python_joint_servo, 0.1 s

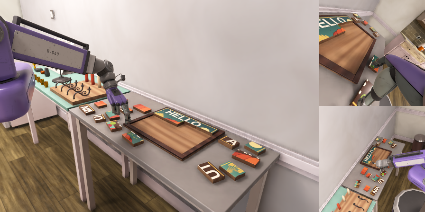R joints -37 67 25 -34 -83 120, 468 177 793, 1 0 -100, 27 -96 0, 93, tips 15 -10 122, 24 103 119, 7 105 123, -9 32 78, -18 32 70. Torso joints 692. Base. Camera 253 -755 1258, 36 84 -40, 92 -39 2
arm.servo_j([-0.642, 1.168, 0.025, -0.602, -1.450, 2.100])
arm.gripper.move(0.093)
arm.move_thumb(0.015, -0.010, 0.122)
arm.move_index(0.024, 0.103, 0.119)
arm.move_middle(0.007, 0.105, 0.123)
arm.move_ring(-0.009, 0.032, 0.078)
arm.move_little(-0.018, 0.032, 0.070)
torso.move(0.692)
base.move(0.000, 0.000, 0.000)

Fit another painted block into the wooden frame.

arm.servo_j([-0.652, 1.161, 0.024, -0.592, -1.457, 2.109])
arm.move_ring(-0.009, 0.031, 0.077)
arm.move_little(-0.018, 0.033, 0.071)
